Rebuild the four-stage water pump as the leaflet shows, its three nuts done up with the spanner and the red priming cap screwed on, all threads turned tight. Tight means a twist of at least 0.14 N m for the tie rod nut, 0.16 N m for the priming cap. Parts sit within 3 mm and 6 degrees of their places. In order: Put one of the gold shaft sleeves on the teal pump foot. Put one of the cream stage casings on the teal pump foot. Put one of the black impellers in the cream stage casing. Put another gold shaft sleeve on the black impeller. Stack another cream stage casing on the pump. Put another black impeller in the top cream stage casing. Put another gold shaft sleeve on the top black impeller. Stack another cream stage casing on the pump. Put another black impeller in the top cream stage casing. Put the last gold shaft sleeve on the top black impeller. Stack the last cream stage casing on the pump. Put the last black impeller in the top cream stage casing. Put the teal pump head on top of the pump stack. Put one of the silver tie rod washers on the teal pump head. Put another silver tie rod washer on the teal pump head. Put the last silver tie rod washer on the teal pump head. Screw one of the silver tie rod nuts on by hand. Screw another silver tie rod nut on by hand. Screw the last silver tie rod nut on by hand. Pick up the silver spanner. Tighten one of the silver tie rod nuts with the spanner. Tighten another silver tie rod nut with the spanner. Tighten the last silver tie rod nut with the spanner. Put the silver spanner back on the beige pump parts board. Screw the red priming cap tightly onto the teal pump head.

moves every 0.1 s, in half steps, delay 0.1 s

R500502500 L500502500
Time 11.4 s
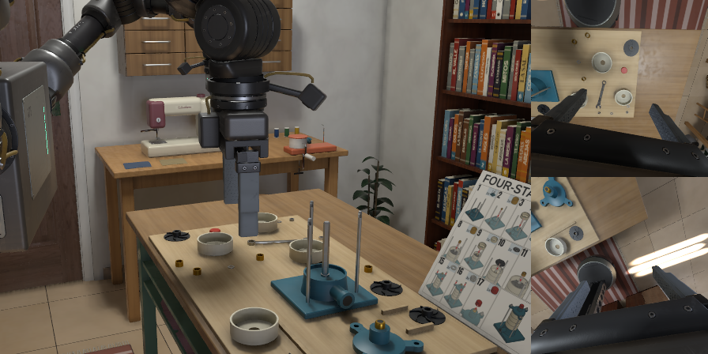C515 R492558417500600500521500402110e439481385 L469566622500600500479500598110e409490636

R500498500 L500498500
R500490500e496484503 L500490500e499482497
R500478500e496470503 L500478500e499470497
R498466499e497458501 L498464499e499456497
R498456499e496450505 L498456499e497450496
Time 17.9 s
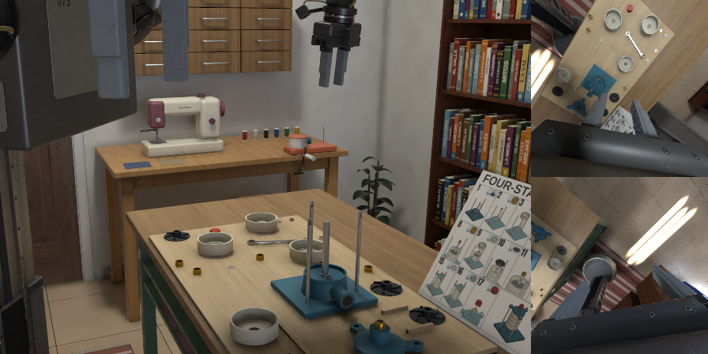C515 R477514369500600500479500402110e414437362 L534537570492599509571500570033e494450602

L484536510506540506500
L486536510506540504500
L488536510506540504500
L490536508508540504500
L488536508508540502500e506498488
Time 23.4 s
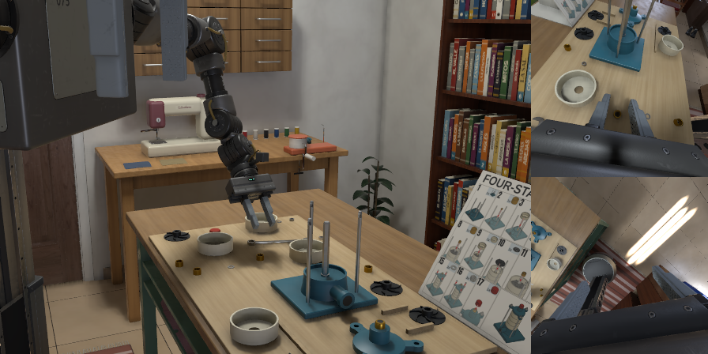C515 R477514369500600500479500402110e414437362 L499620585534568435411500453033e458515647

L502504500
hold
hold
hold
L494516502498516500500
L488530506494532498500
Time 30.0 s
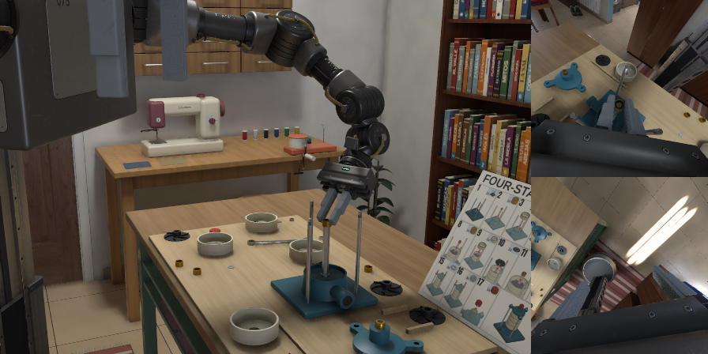C515 R477514370500600500479500402110e414437362 L530601534455564438419500559018e512514599

L502570500
L502574500
L500572500
L500566500
L500558500
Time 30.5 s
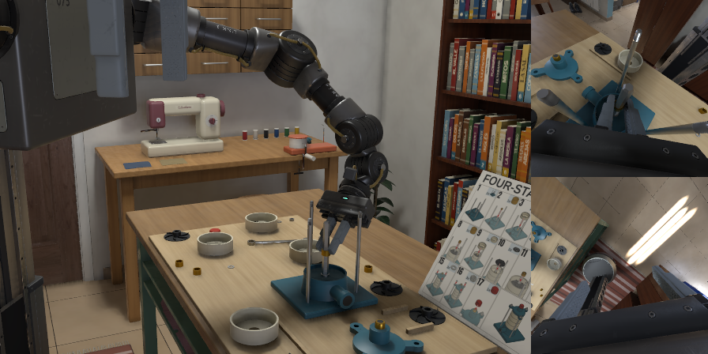C515 R477514370500600500479500402110e414437362 L530619534455564438419500559018e512528590

L502542500
L500528498
hold
L500506500
hold
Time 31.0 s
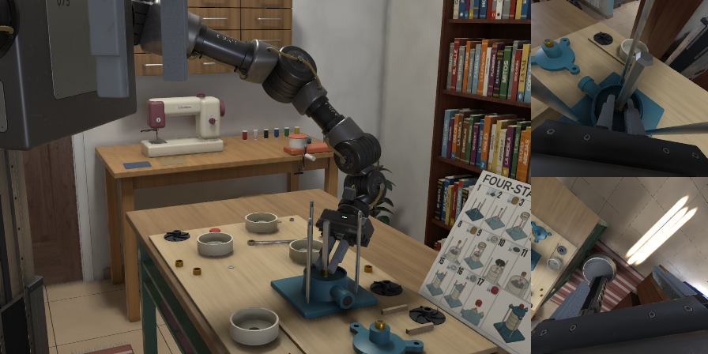C515 R477514370500600500479500402110e414437362 L530626534455564438419500559018e512532586

hold
L502504500500500500510
hold
hold
L500502500
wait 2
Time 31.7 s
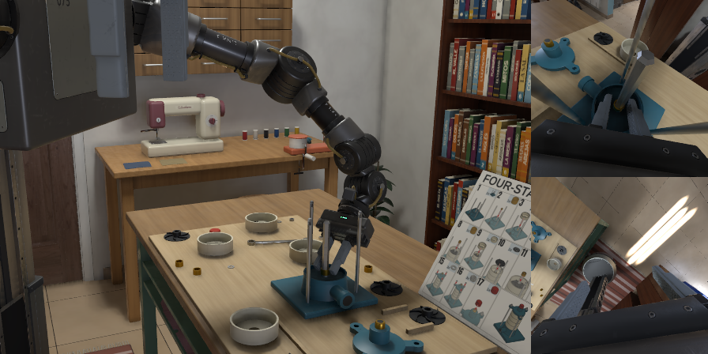C515 R477514370500600500479500402110e414437362 L530626534455564438419500559028e512533586

L500486500
L500458500
L502426500
L502404500
L500392502
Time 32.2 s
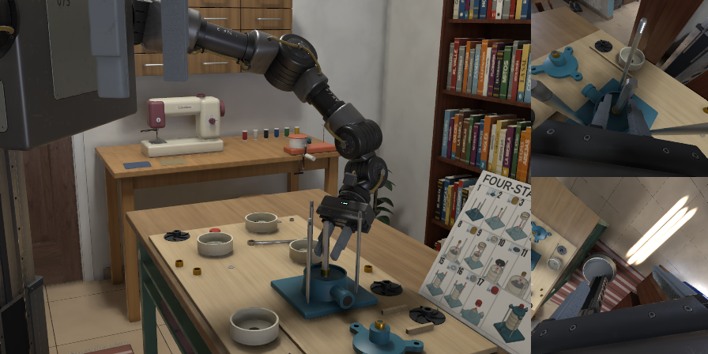C515 R477514370500600500479500402110e414437362 L530616534455564438419500559028e512526591

L498388502
L500400500
L500426500
L500458500
L500482500
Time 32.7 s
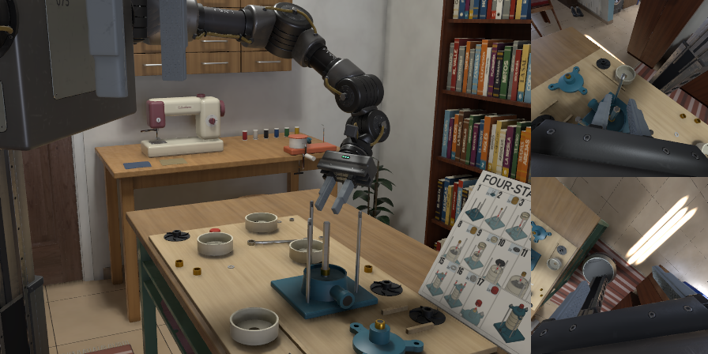C515 R477514370500600500479500402110e414437362 L530592534455565438419500559028e511508602

hold
hold
hold
L494494496502498498540
L490490490508496494540
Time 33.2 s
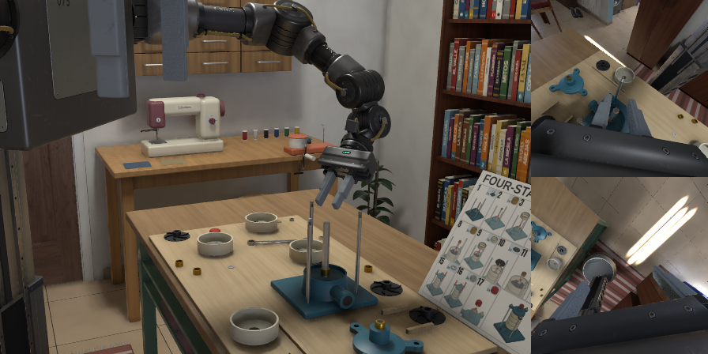C515 R477514370500600500479500402110e414437362 L530591534455565438419500559028e511507602

L480502480516494488540
L472522470522490484540
L465536461528488482540
L463540459532486480540
L461540457534486478528
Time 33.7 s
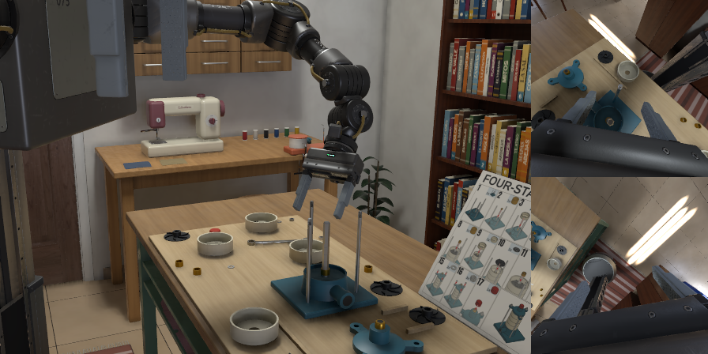C515 R477514370500600500479500402110e414437362 L524594527467579448415500552087e510505604

L461540457534486480500
L461542457534486480500
L461542457536486483500
L461542459536486483500
L461542457536486485500
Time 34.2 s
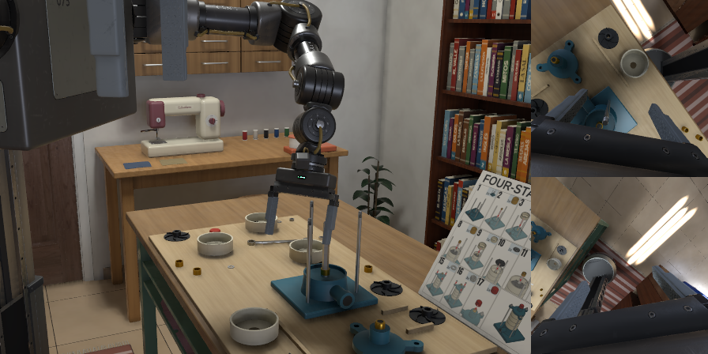C515 R477514370500600500479500402110e414437362 L513605516489596474408500540108e518507586

L457546453536486485500
L453550447536488487500
L445556441528490490500
L441560439516494494500
L449560447508498496500
